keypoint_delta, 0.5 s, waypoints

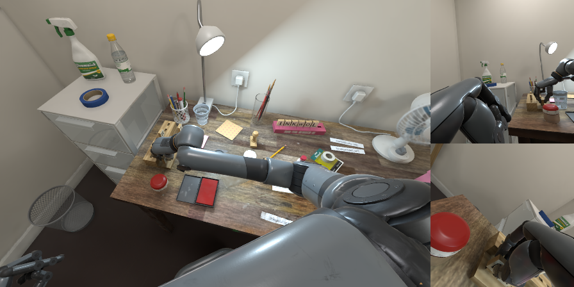R -206 582 383, -14 97 19, -96 -18 20, 8, tips 17 34 124, 24 58 125, 6 59 124, -13 42 57. L -386 502 33, 43 64 63, 32 55 -77, 0, tips 24 -44 81, 23 -47 124, 6 -44 75, -13 -40 67. Base. Head -22 52. Camera 636, 0 79 62, 100 0 0

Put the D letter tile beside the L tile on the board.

R497439509519500496534507495t502513496i499494498m500496498r500499500 L500500500t500500499i500500500m500500500r500500500 B500500500
